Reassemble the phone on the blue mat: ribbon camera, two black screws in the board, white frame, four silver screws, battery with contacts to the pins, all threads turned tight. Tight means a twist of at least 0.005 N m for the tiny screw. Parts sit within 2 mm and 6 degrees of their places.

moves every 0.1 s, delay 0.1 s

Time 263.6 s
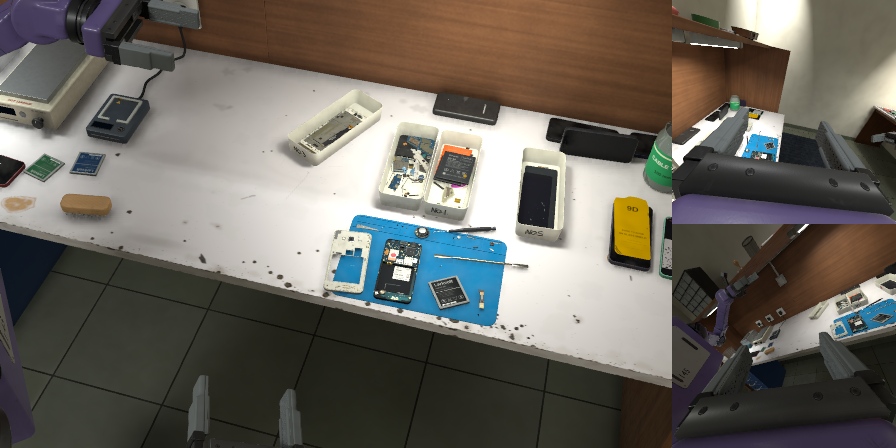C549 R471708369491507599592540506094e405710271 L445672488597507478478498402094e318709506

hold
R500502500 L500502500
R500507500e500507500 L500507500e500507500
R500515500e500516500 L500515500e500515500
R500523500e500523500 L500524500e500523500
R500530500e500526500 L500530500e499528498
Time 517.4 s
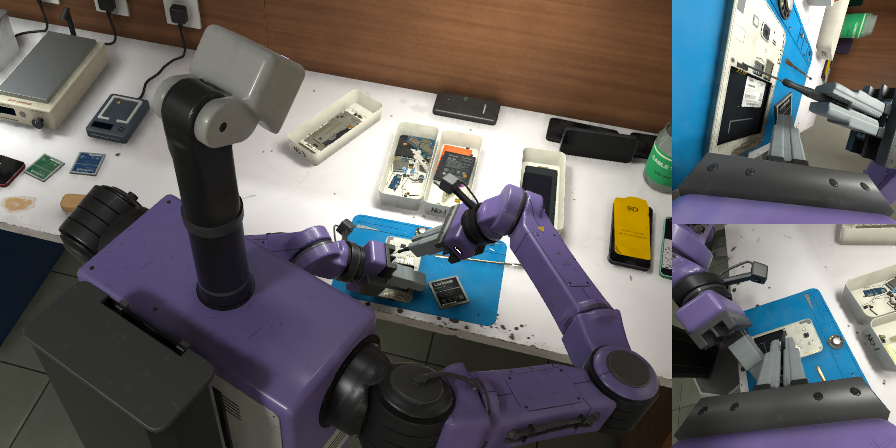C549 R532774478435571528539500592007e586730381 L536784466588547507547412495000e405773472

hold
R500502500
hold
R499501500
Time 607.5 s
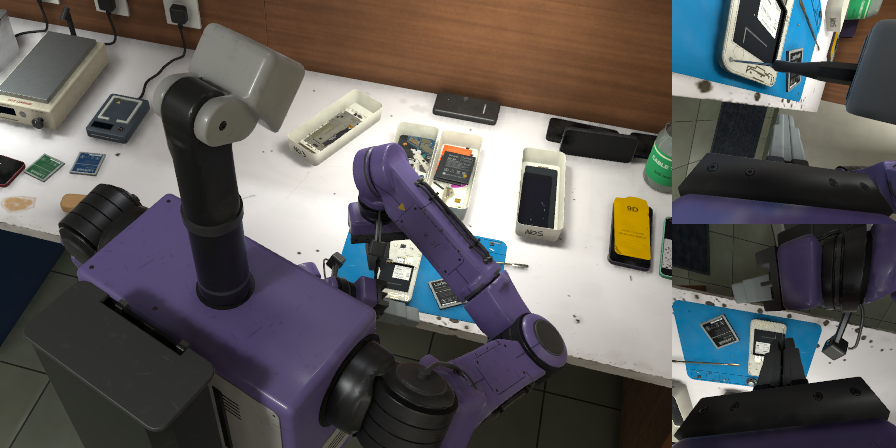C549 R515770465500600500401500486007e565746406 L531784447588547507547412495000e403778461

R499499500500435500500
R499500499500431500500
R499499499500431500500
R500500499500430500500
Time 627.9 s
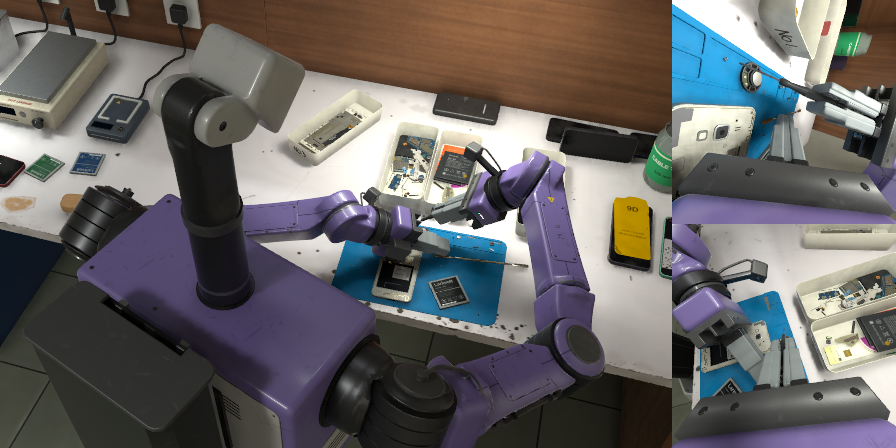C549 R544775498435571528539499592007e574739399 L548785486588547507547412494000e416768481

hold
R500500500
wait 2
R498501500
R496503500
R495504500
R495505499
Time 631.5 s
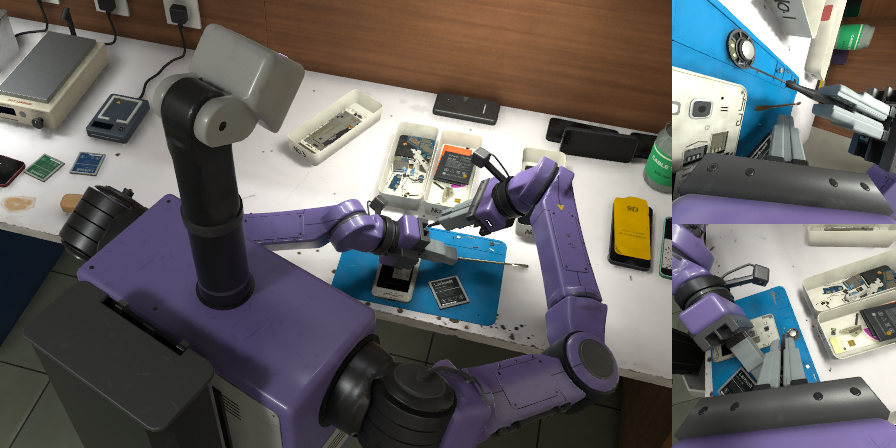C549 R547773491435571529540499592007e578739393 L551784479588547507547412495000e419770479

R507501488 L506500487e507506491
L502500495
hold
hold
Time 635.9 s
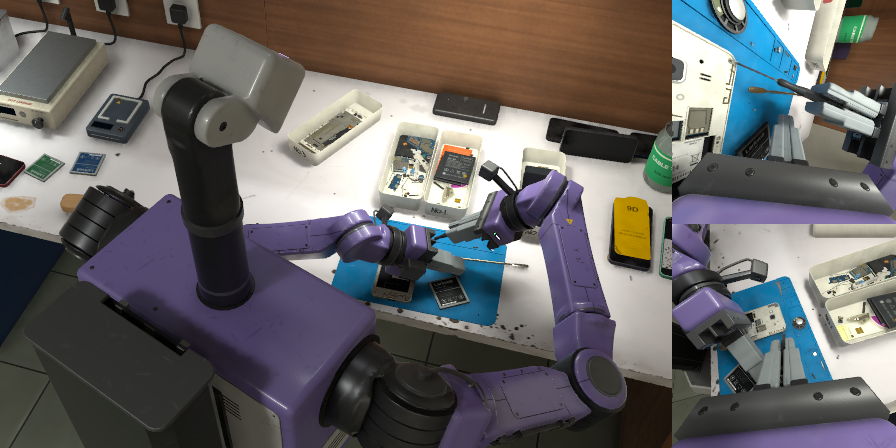C549 R549775487435571528539499592007e580740388 L553784475588547507547412495000e422772475

hold
hold
R499500501
hold
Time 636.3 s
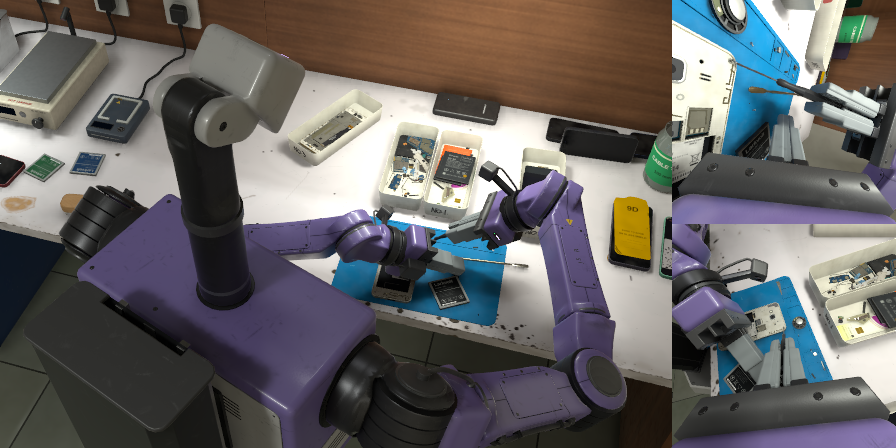C549 R549776487435571528539499592007e580741388 L553784475588547507547412495000e422772475

hold
R499501500
hold
hold
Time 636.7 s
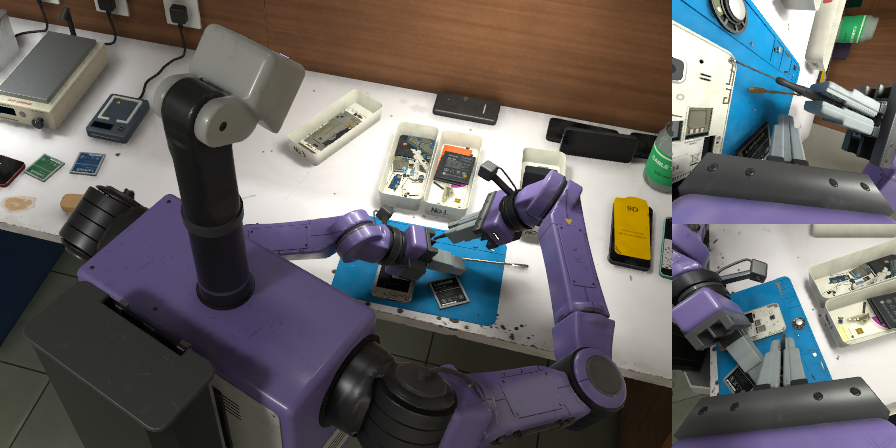C549 R549776487435571528539499592007e579741388 L553784475588547507547412495000e422772475

hold
R500499500
R500498500
R501496500
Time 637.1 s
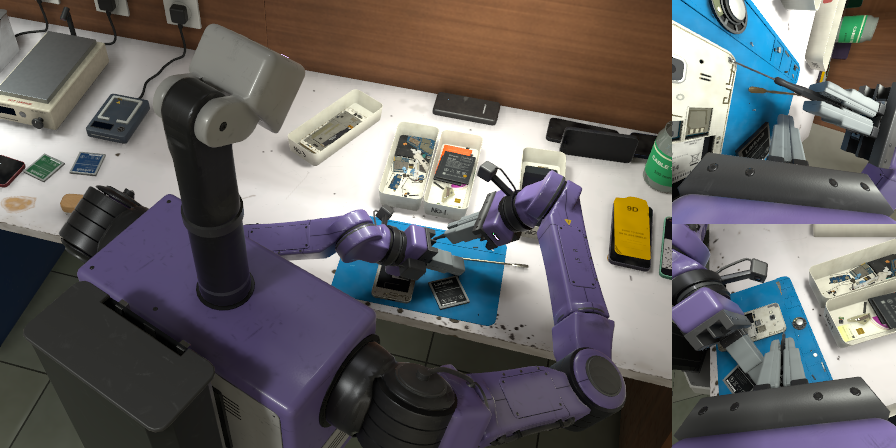C549 R549776487435571528539499592007e579741388 L553784475588547507547412495000e422772475

R501496499
R502496499
hold
R501498500
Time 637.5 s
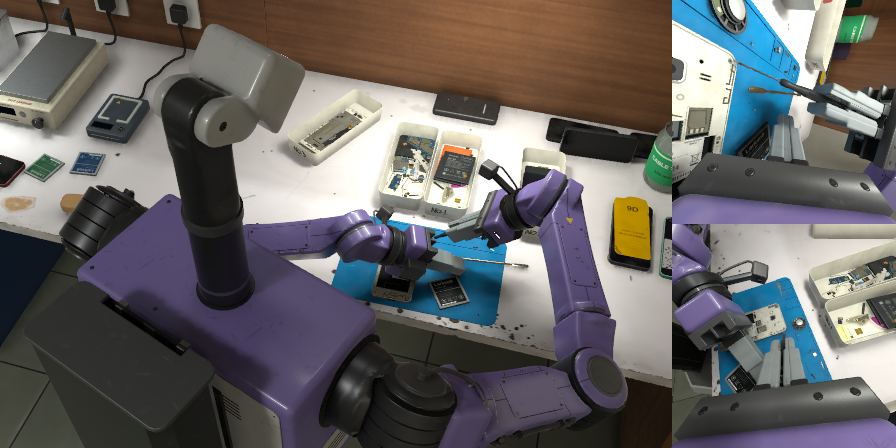C549 R549775487435571528539499592007e580740388 L553784475588547507547412495000e422772475

hold
hold
hold
hold
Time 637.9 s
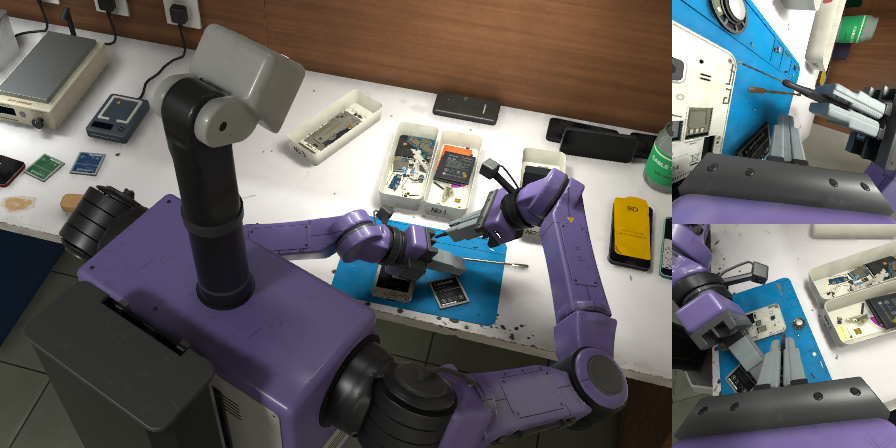C549 R549774487435571528539499592007e580740388 L553784475588547507547412495000e422772475

hold
hold
R497497501505490490500
R494494503511479480500
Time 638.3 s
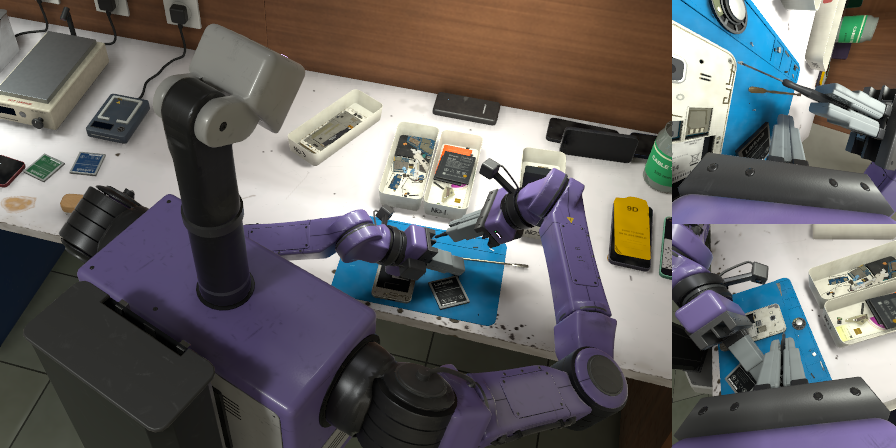C549 R549774487435571528539499592007e580740388 L553784475588547507547412495000e422772475

R490491504514470473500
R489491505513467472500
R488492505511466472500
R489493505509465472500
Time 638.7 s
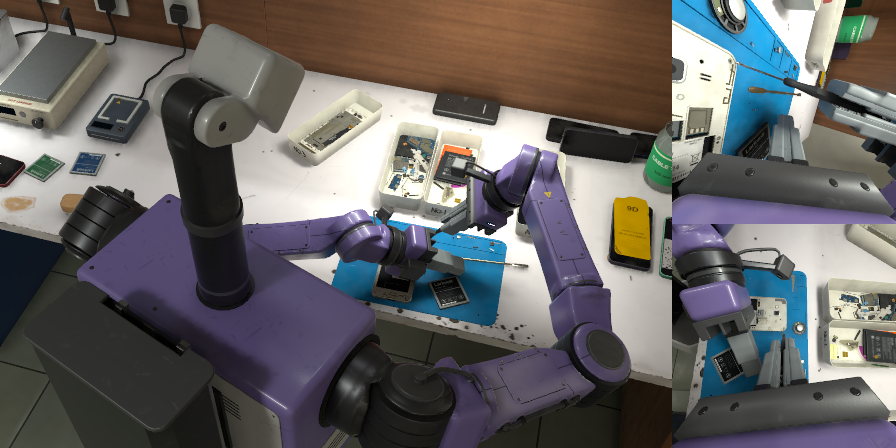C549 R546772488451585520502478597007e580733393 L553784475588547507547412495000e422772475

R488494505507463474500
R488494506505462475500e488473529
R487495506502461476500
R487496506500461476500
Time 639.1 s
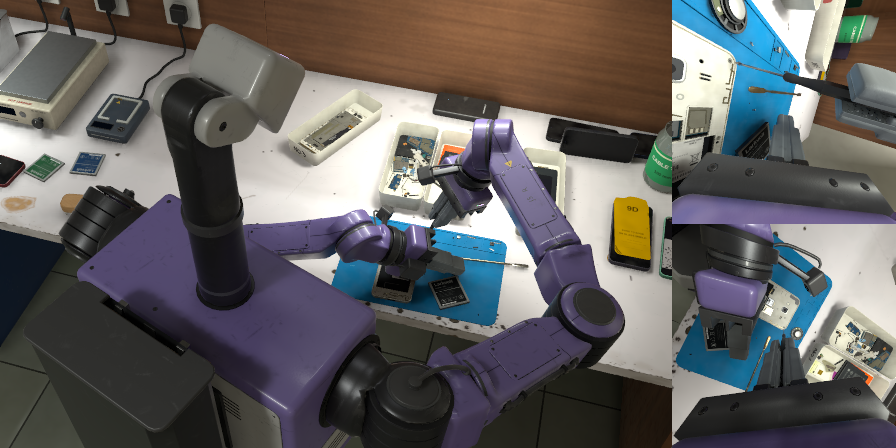C549 R542770490473596511452477585007e578723402 L553784475588547507547412495000e422772475

R487497506498460478500
R488498505496462480500
R491499504497474486500
R495499502498487493500
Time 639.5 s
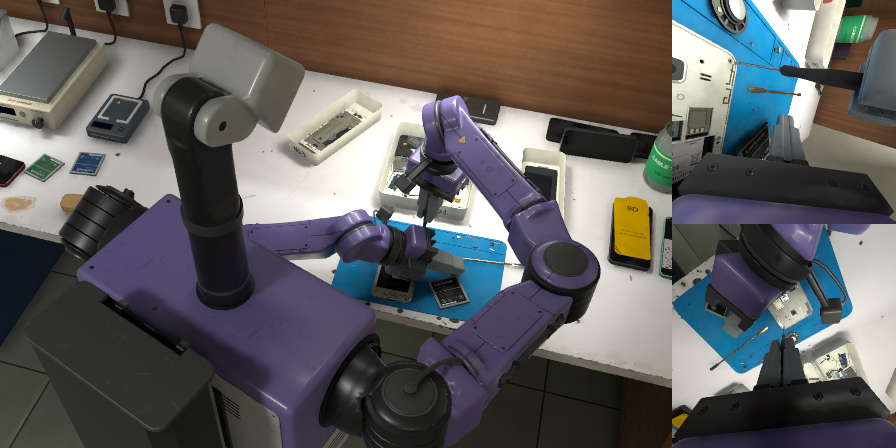C549 R538769492496600501415496553007e571713412 L553784475588547507547412495000e422772475

hold
hold
hold
hold
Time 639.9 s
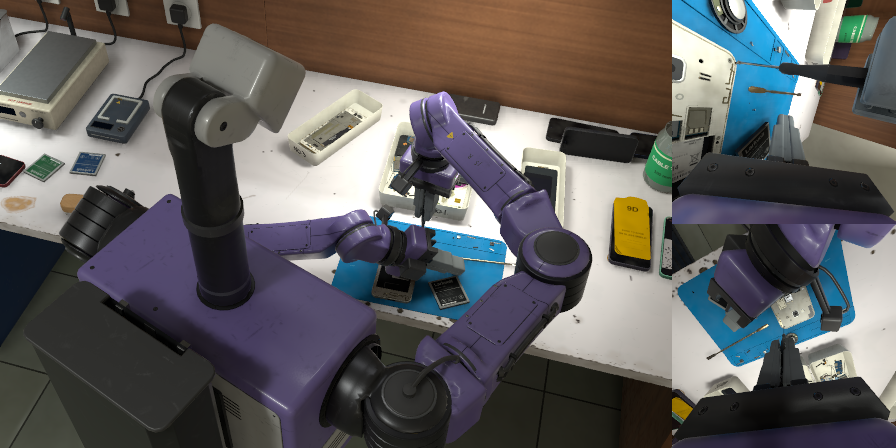C549 R537769493500600500412500547007e568710415 L554784475588547507547412495000e422772475

hold
hold
hold
hold
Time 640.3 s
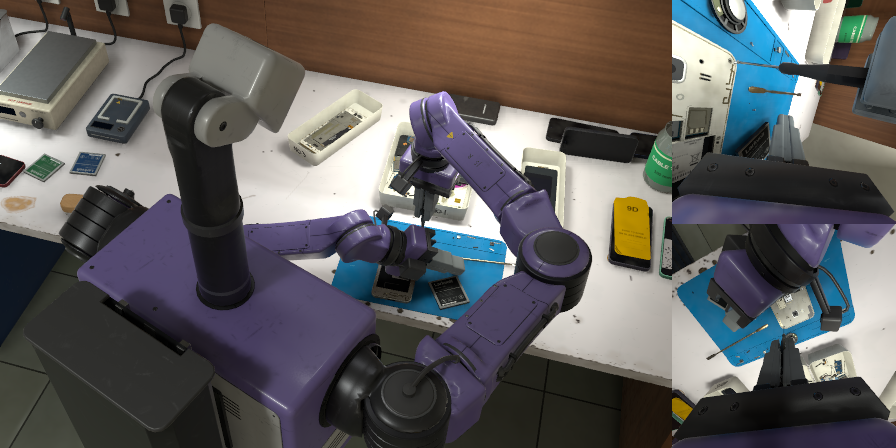C549 R537769493500600500412500547007e568711415 L553784475588547507547412495000e422772475

R500500500
R500501500500498500500
R499502500500494500500
R499503500500491500500
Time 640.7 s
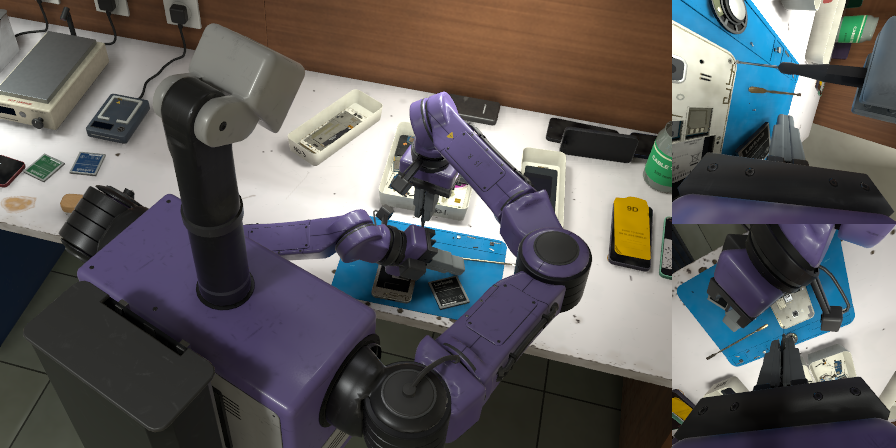C549 R537769493500600500411500546007e568711415 L553784475588547507547412495000e422772475

R499503500
hold
R500502499
R500502499500509500500
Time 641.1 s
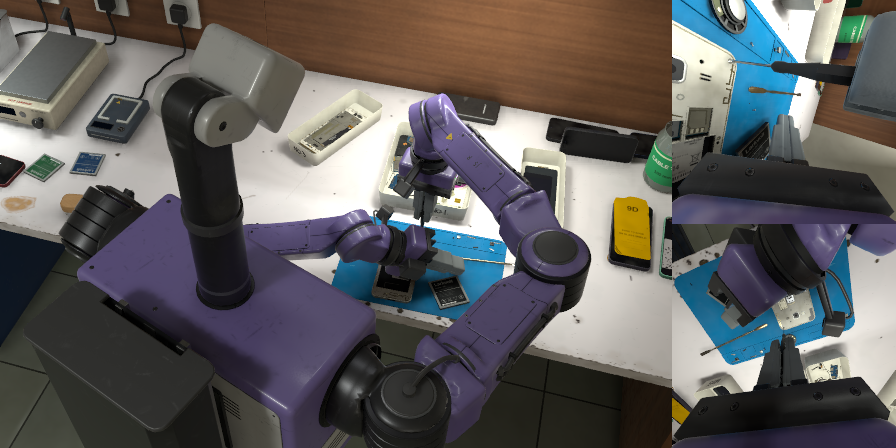C549 R537770493500600500408500540007e568711415 L553784475588547507547412495000e422772475

R500503500500532500500e501509499 Le501500500
R500503500500554500500
R500503500500568500500
R500503500500572500500e501517497
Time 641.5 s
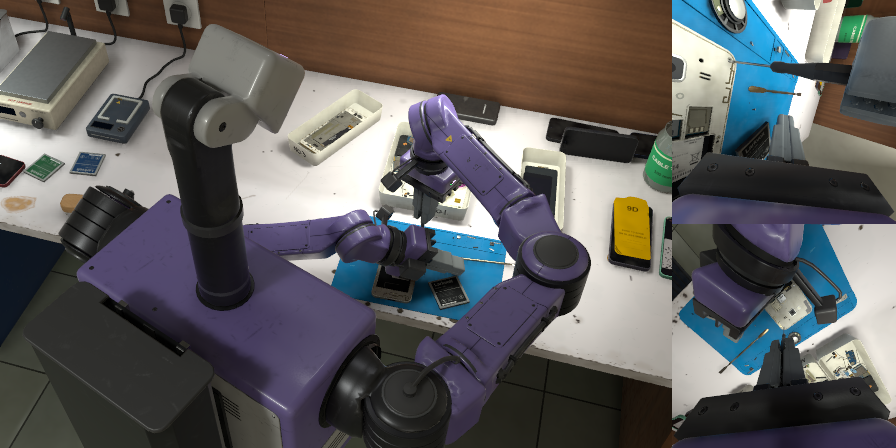C549 R537770492501600500432501573007e568712415 L553784475588547507547412494000e422772475

R500502499500573500500
R500500499500573500500
R499500499500573500500
R499500499500572500500
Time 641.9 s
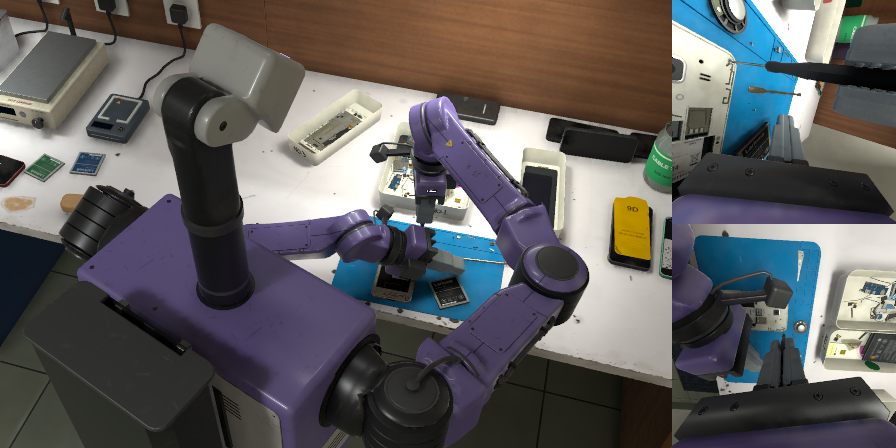C549 R537771492500600500513500599007e568718415 L553784475588547507547412495000e422772475

R499500499500572499500e498516499
R499500499500572499500
R499500500500573500500
R499500500500573500500
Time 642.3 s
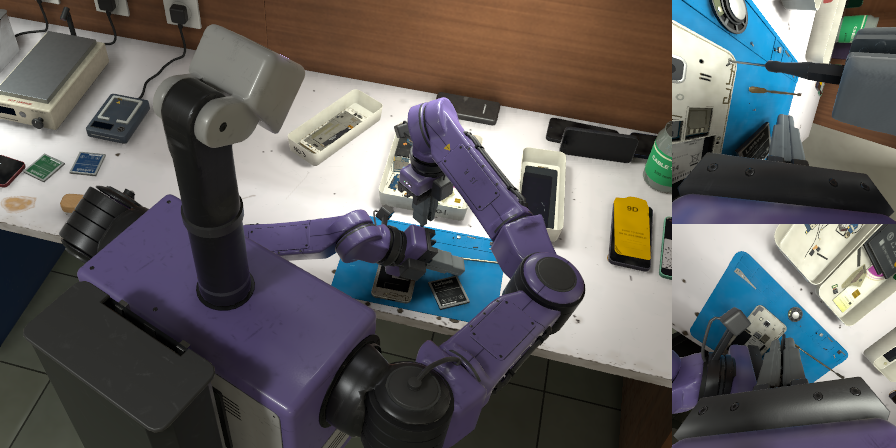C549 R536771492500600500584500553007e568723414 L553785475588547507547412495000e422772475

R500500500500573500500
R499500500500572500500e494518500
R500500500500572500500
R499500500500572500500
